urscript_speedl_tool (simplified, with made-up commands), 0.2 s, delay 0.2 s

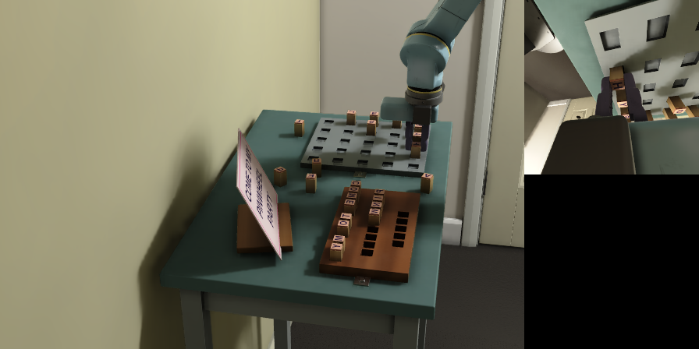R 280 659 1358, 0 100 0, -97 0 24, 16. Camera 1516, -2 47 89, 100 4 0

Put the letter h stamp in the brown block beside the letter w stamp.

speedl(in_tool([0.009, 0.004, -0.082, 0.00, 0.00, 0.00]), a=5)
rq_move(233)
